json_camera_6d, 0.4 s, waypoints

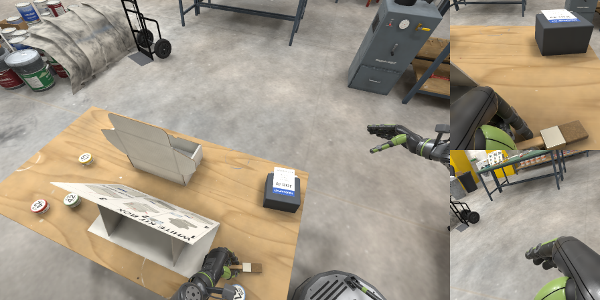R 538 -41 788, -78 15 61, 32 -74 59, 96, tips 15 -12 123, 21 106 124, 4 106 125, -13 107 122, -28 104 102. L 34 363 673, 56 52 64, -1 78 -62, 2, tips 16 -33 125, 16 -57 126, 6 -44 74, -10 -40 66, -22 -39 60. Base. Camera 767, 1 -62 -78
{"right": {"position": [0.538, -0.041, 0.788], "rotation": [-0.537, -0.656, -0.530, 0.321, -0.741, 0.590], "gripper": 0.096, "thumb": [0.015, -0.012, 0.123], "index": [0.021, 0.106, 0.124], "middle": [0.004, 0.106, 0.125], "ring": [-0.013, 0.107, 0.122], "little": [-0.028, 0.104, 0.102]}, "left": {"position": [0.034, 0.363, 0.673], "rotation": [0.827, -0.341, -0.446, -0.014, 0.782, -0.623], "gripper": 0.002, "thumb": [0.016, -0.033, 0.125], "index": [0.016, -0.057, 0.126], "middle": [0.006, -0.044, 0.074], "ring": [-0.010, -0.040, 0.066], "little": [-0.022, -0.039, 0.060]}, "base": [0.000, 0.000, 0.000]}

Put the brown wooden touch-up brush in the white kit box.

{"right": {"position": [0.538, -0.041, 0.788], "rotation": [-0.538, -0.655, -0.531, 0.321, -0.741, 0.589], "gripper": 0.096, "thumb": [0.015, -0.012, 0.123], "index": [0.021, 0.106, 0.124], "middle": [0.004, 0.106, 0.125], "ring": [-0.013, 0.107, 0.122], "little": [-0.028, 0.104, 0.102]}, "left": {"position": [0.034, 0.352, 0.661], "rotation": [0.828, -0.340, -0.446, -0.014, 0.783, -0.622], "gripper": 0.000, "thumb": [0.017, -0.056, 0.117], "index": [0.019, -0.035, 0.117], "middle": [0.006, -0.044, 0.071], "ring": [-0.010, -0.040, 0.063], "little": [-0.021, -0.039, 0.057]}, "base": [0.000, 0.000, 0.000]}
